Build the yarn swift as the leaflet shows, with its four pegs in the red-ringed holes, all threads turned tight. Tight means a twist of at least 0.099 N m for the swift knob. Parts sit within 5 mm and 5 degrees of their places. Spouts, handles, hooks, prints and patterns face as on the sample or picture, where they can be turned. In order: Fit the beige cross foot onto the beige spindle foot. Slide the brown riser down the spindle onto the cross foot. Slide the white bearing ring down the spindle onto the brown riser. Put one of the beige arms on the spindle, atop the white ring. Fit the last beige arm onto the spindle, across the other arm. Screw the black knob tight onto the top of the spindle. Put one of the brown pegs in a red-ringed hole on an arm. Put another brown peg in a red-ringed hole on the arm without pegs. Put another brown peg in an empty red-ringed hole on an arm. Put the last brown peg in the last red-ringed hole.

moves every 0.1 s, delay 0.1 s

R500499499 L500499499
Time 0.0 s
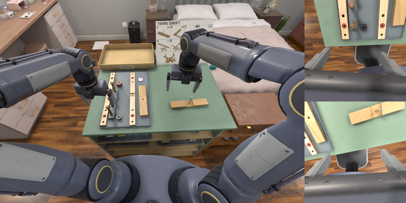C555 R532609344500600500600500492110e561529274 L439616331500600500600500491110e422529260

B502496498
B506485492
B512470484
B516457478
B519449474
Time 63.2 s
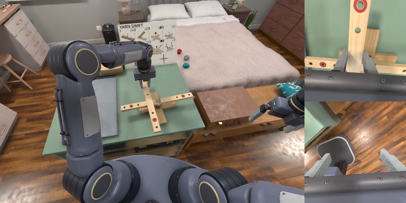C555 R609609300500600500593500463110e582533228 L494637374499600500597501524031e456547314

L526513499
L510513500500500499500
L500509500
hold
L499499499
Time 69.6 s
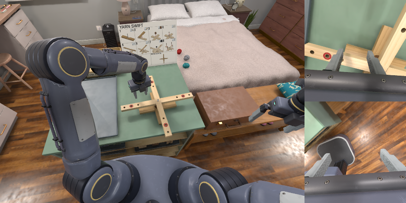C555 R609608300500600500593500463110e582533228 L474643358497600505587500549052e444537301

L452500473502487502500
L451500473502486502500
L452500474502487502500
L452500473502487502500
L453499473502487502500
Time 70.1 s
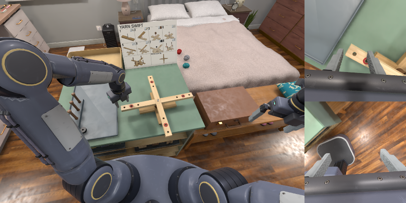C555 R609608300500600500593500463110e582533229 L449643345493599508573500569052e433531286

L451499473502486502500
L452500473501486502500
L452500472501487502500
L451500472501487503500
L452500473501487503500
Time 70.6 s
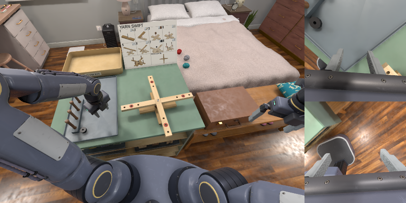C555 R609608300500600500593500463110e582532229 L424643331487599508554500584052e425529272

L452501473501486503500
L453503473501487503500
L462513478501489502500
L472522484501492502500
L484523491
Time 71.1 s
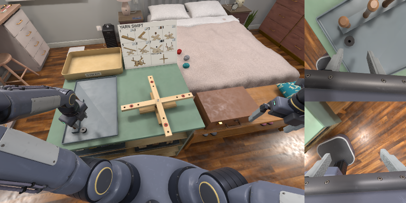C555 R609608300500600500593500463110e582533229 L404647319483598507535500594052e422529268

L495517497500499501500
L499509499
hold
hold
hold
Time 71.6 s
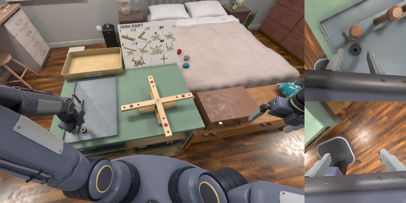C555 R609608300500600500593500463110e582533229 L401653318481598507534500594052e423530273

hold
hold
L501500500
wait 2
L500499500
hold
L500501500
L500506499
L500512499
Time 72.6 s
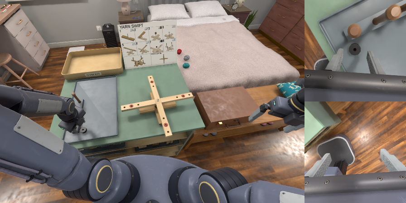C555 R609608300500600500593500463110e582533229 L402654318481598507534500594052e423530274

L499520499
L499526499
L500523499
L500515499
L500507499
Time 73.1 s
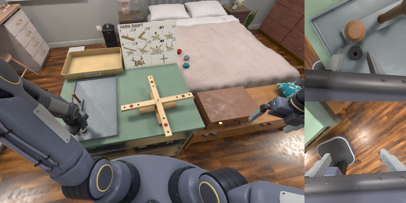C555 R609608300500600500593500463110e582533228 L401664318481598506534500594052e424535288

L500502499
hold
L500500499500500500460
L500500499500500500460
L500499499500500500460
hold
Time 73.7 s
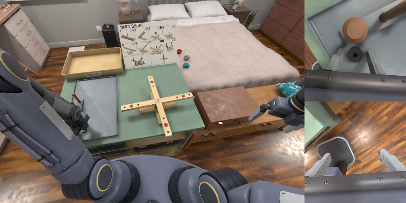C555 R609608300500600500593500463110e582533229 L402666318481598507534500594044e424535289

L500499499500500500460
L500500499500500500468
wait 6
L499500499
hold
hold
hold
L500494500
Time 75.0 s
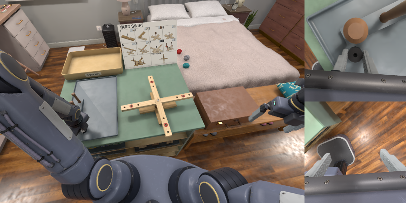C555 R609608300500600500593500463110e582533229 L401666318481598506534500594032e424535289

L500485500
L500470500
L503458500500499500500
L514455504500495499500
L527459510500491499500
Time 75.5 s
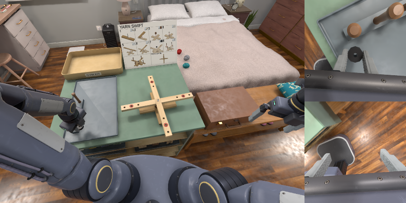C555 R609608300500600500593500463110e582533229 L404650319481598506531500595032e423529269

L540473515500487500500
L549487518500484500500
L553495520500482500500
L552497520500483500500
L552497519500483500500
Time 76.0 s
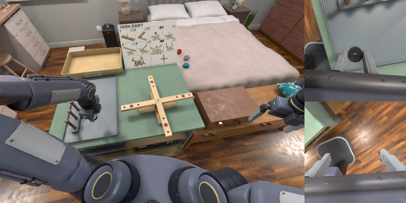C555 R609608300500600500593500463110e582533229 L428642328480598501503500600032e428529274

L553497519500483499500
L553497519500483499500
L553497519500483499500e526505528
L553497519501482500500e528507527
L552497519501482500500
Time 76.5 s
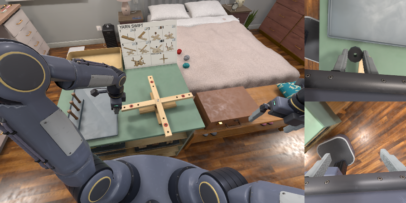C555 R609608300500600500593500463110e582533228 L456640339481598494472500596032e442531289

L553497519500483500500
L552496519500483499500
L552496519501483499500
L552497519501483500500
L553497519500483500500
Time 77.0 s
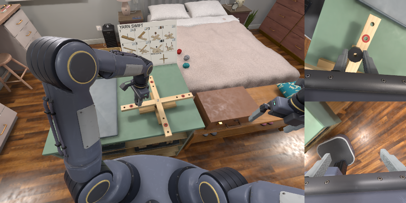C555 R609608300500600500593500463110e582533228 L484639349483598489443500582032e461537300

L551498519500483500500
L547501517501485499500e543520509
L540506515501487499500e548520503
L525510509501492499500e537516500
L509513503e522510500
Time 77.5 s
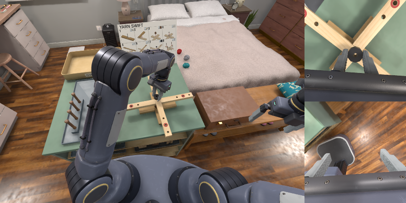C555 R609609300500600500593500463110e582533228 L506641357487598485425500566032e482547305

L500509500500499500500e510505499
hold
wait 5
L498499499
hold
hold
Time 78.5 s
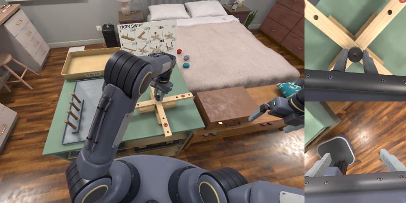C555 R609609300500600500593500463110e582533228 L507643358487598485424500565032e484548304

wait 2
L499501499
L499502499e506502498
L499503499e508503497
L499503499e508503497
L499503499
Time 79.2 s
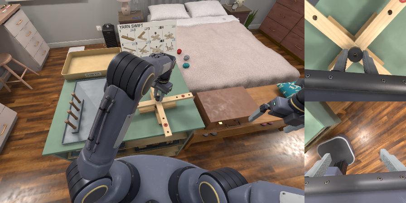C555 R609608300500600500593500463110e582533228 L507644357487598485424500565032e487549303

L499503499
hold
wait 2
L499500499500500500514
hold
hold
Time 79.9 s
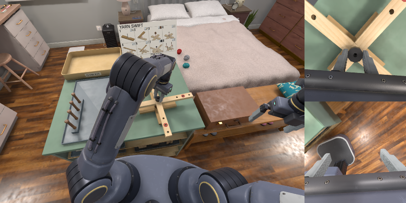C555 R609608300500600500593500463110e582533228 L507646357487598485424500565032e487549304

L499500499501501499500
L499500500502504498500
L499500500504509496500
L499500500507515493500
L499500500508519491500
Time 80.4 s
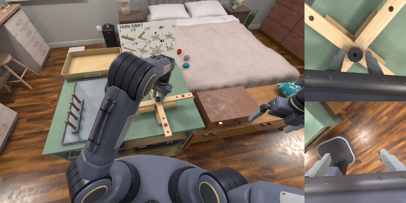C555 R609608300500600500593500463110e582533228 L507646358490599490430500572046e484546302

L499500499507516491500
L499500499505512493460
L499500499503506496460
L500500499501502499460
hold
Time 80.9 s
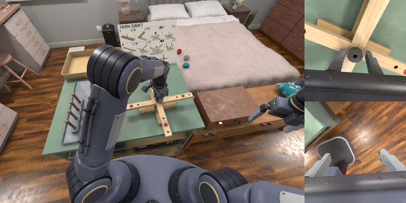C555 R609608300500600500593500463110e582533228 L507647358500600500448500585045e479542300

L499499500500500500463
hold
hold
hold
L499499499500513500500
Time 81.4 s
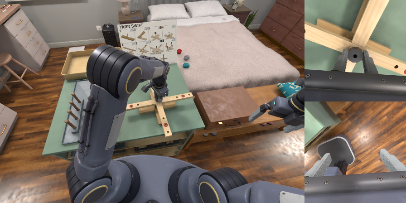C555 R609608300500600500593500463110e582533228 L507647358500600500448500585032e479542300

L499499500500529500500
L499499500500544500500
L499499501500554500500
L499499501500559500500
L499500501501559500500
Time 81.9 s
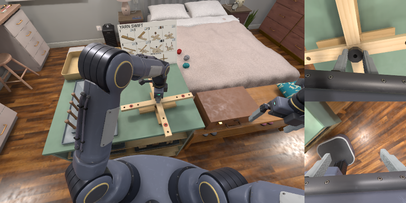C555 R609608300500600500593500463110e582533228 L507647358500600499524501597032e472543305

L499500501501560500500
L500500501500560500500
L500500502500559500500
L501500501500560500500
L502500500500560500500
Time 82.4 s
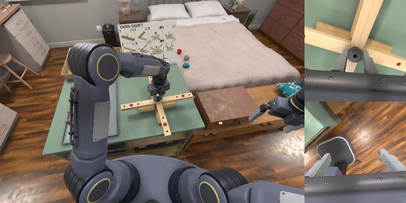C555 R609608300500600500593500463110e582533229 L507647359500600500597500523032e463545310

L502500499500560500500
L502500498500560500500
L502500498500560500500e484509512
L502500497500560500500
L501500497499560500500
